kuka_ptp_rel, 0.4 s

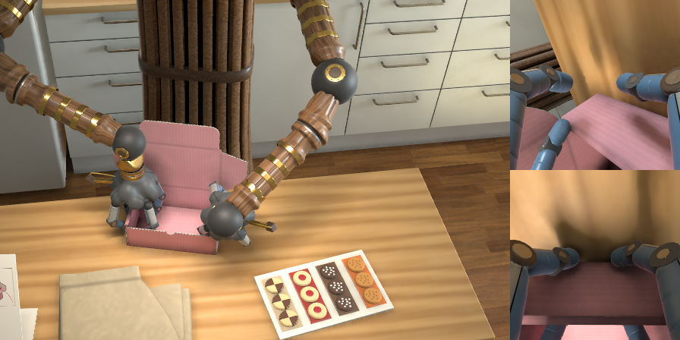R joints 35 71 -115 101 65 -70 -58, 581 -78 870, 0 2 -100, -68 73 1, 58, tips 0 -39 179, 39 0 179, -1 39 179, -38 0 178. L joints 27 68 -106 64 105 -100 -105, 570 162 913, -70 0 -72, 58 58 -57, 75, tips 0 47 179, 48 0 179, 10 -47 177, -47 -2 179. Torso joints 490. Base. Camera 1837 226 2365, -70 0 -71, -5 100 5

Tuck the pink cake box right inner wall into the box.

R: GRIP(61.3)
R: SET_middle({middle_x 1.1, middle_y 0.0, middle_z 0.2})
R: SET_ring({ring_x 0.0, ring_y -0.1, ring_z 0.9})
L: PTP_REL {A1 -0.35, A2 0.24, A3 0.46, A4 -0.58, A5 0.71, A6 -1.19, A7 0.56}
L: GRIP(77.6)
L: SET_middle({middle_x -6.1, middle_y -0.8, middle_z 0.4})
L: SET_ring({ring_x -0.3, ring_y 1.1, ring_z 0.7})
